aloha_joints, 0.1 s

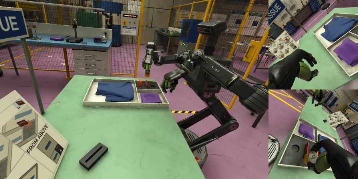R joints 58 45 -35 117 89 -91 -10, 407 -141 134, 1 0 -100, 32 95 0, 37, tips 15 20 124, 24 71 125, 6 73 125, -10 43 56, -22 42 51. L joints 102 80 -74 136 82 -87 54, 371 282 186, -1 0 -100, -100 2 1, 17, tips 15 -31 124, 24 -63 126, 6 -62 125, -10 -40 66, -21 -39 59. Torso joints 308. Base. Camera 648 943 524, -11 -88 -46, -99 8 9
[1.783, 1.397, -1.291, 2.369, 1.427, -1.511, 0.946, 0.17, 0.015, -0.031, 0.124, 0.024, -0.063, 0.126, 0.006, -0.062, 0.125, -0.010, -0.040, 0.066, -0.021, -0.039, 0.059, 1.011, 0.785, -0.607, 2.046, 1.557, -1.581, -0.183, 0.39, 0.015, 0.020, 0.124, 0.024, 0.071, 0.125, 0.006, 0.073, 0.125, -0.010, 0.043, 0.056, -0.022, 0.042, 0.051, 0.308, 0.000, 0.000, 0.000]

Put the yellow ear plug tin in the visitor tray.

[1.783, 1.397, -1.291, 2.369, 1.427, -1.511, 0.946, 0.17, 0.015, -0.031, 0.124, 0.024, -0.063, 0.126, 0.006, -0.062, 0.125, -0.010, -0.040, 0.066, -0.021, -0.039, 0.059, 0.995, 0.761, -0.624, 2.113, 1.573, -1.579, -0.181, 0.23, 0.016, 0.033, 0.121, 0.023, 0.065, 0.123, 0.006, 0.066, 0.123, -0.010, 0.043, 0.056, -0.021, 0.041, 0.052, 0.308, 0.000, 0.000, 0.000]
